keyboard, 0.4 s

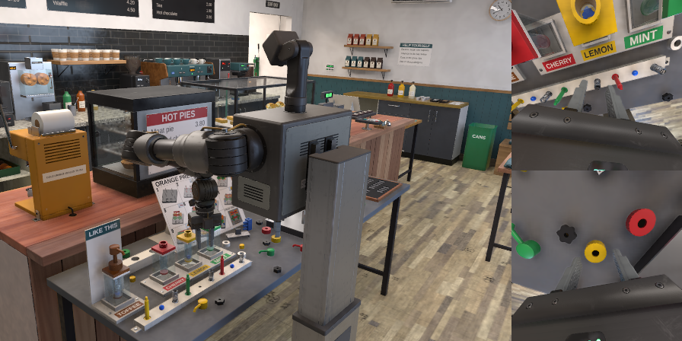R 121 810 1747, 0 100 0, -6 0 100, 58. L -160 709 1404, 0 100 0, 91 0 40, 34. Base. Camera 856, 1 29 96, 100 -3 0

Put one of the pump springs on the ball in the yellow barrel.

L> d21 f41 s22
